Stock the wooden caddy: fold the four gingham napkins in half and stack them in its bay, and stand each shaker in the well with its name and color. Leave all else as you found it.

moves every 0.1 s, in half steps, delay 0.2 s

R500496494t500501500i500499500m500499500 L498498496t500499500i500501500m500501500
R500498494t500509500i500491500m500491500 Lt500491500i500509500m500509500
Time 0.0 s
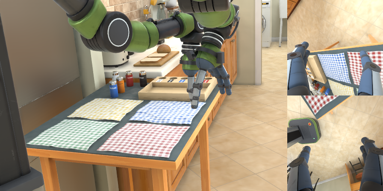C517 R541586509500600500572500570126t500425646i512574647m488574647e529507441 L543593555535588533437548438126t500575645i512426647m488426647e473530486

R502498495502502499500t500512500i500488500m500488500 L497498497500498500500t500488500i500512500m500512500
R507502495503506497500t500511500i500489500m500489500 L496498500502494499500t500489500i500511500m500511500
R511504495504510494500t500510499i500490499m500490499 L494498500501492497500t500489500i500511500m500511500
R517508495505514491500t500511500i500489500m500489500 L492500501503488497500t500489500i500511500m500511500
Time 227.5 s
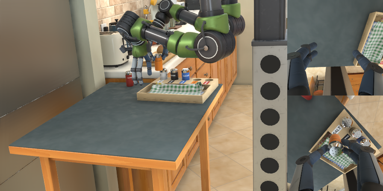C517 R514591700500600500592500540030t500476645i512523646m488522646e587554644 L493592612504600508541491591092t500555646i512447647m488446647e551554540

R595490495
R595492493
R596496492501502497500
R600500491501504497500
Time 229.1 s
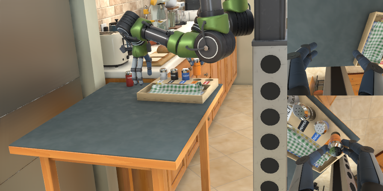C517 R555602697500600500592500540030t500476645i512523646m488522646e587549619 L493592612504600508541491591092t500555646i512447647m488446647e551554540

hold
hold
hold
R500504500
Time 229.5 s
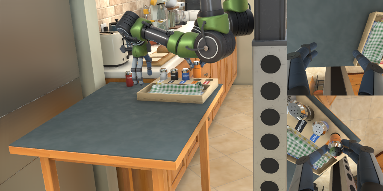C517 R555605697500600500592500540030t500476645i512523646m488522646e587549619 L493592612504600508541491591092t500555646i512447647m488446647e551554540

R500510500499500498500
R500516500
R502520499
R502522499
R501524497
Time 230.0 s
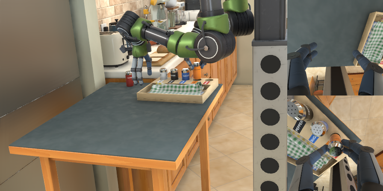C517 R555607697501600500592499540030t500476645i512523646m488522646e588550620 L493592612504600508541491591092t500555646i512447647m488446647e551554540

R502522499
R502520499
R502518499
R500516500
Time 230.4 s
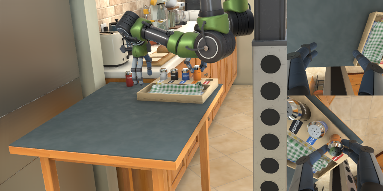C517 R555611697501600500592499540030t500476645i512523646m488522646e588550620 L493592612504600508541491591092t500555646i512447647m488446647e551554540

R500512500
R502510499
hold
hold
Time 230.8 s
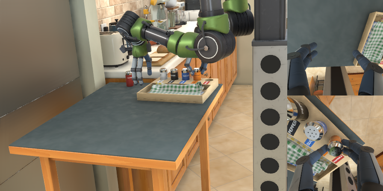C517 R555614697501600500592499540030t500476645i512523646m488522646e588550620 L493592612504600508541491591092t500555646i512447647m488446647e551554540

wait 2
Rt500506499i500494499m500495499
Rt500500499i500499500m500499500
Rt500498500i500502500m500502500
Rt500497500i500503500m500503500
Rt500497500i500504500m500504500
Rt500492500i500508500m500509500
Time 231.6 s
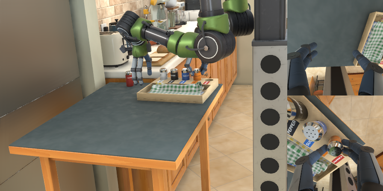C517 R555614697501600500592499540032t500474645i512524647m488523647e588550620 L493592612504600508541491591092t500555646i512447647m488446647e551554540

Rt500492501i500509500m500510500
hold
hold
Rt500498500
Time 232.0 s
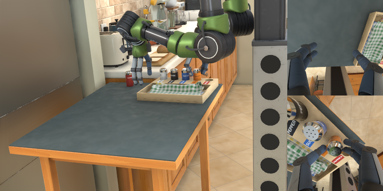C517 R555614697501600500592499540049t500466645i512532647m488532647e588550620 L493592612504600508541491591092t500555646i512447647m488446647e551554540

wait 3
R500494500
R500488500
R500478500
R502468499
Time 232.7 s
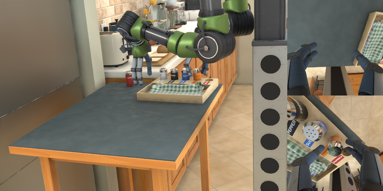C517 R555614697501600500592499540054t500464645i512535647m488535646e588550620 L493592612504600508541491591092t500555646i512447647m488446647e551554540

R501458497
R497450499
R481444506
R462444512501502502500
